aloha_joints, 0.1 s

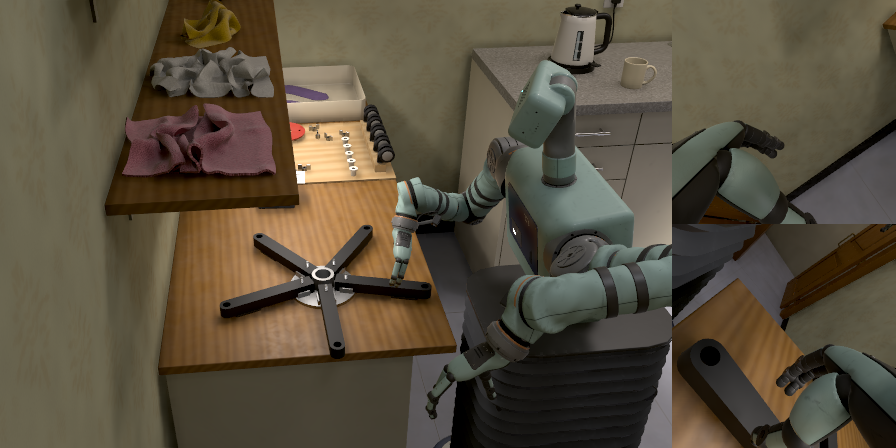R joints 8 38 -7 141 90 -105 -2, 336 -181 66, 19 -5 -98, 25 97 0, 44, tips 13 11 105, 18 67 106, 4 68 105. L joints 63 142 -57 125 -82 51 -172, 360 470 311, 0 0 -100, -98 -18 0, 81, tips 13 10 103, 18 -89 104, 3 -90 105. Torso joints 213. Base. Camera 629 1226 1123, -9 -84 -54, -99 10 0
[1.095, 2.475, -0.991, 2.180, -1.424, 0.888, -3.007, 1.00, 0.013, 0.010, 0.103, 0.018, -0.089, 0.104, 0.003, -0.090, 0.105, 0.132, 0.659, -0.118, 2.458, 1.577, -1.824, -0.031, 0.55, 0.013, 0.011, 0.105, 0.018, 0.067, 0.106, 0.004, 0.068, 0.105, 0.213, 0.000, 0.000, 0.000]

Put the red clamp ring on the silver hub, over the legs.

[1.095, 2.474, -0.992, 2.180, -1.424, 0.887, -3.007, 1.00, 0.013, 0.010, 0.103, 0.018, -0.089, 0.104, 0.003, -0.089, 0.105, 0.207, 0.707, -0.086, 2.502, 1.690, -1.891, 0.099, 0.55, 0.013, 0.011, 0.105, 0.018, 0.068, 0.106, 0.004, 0.068, 0.105, 0.213, 0.000, 0.000, 0.000]
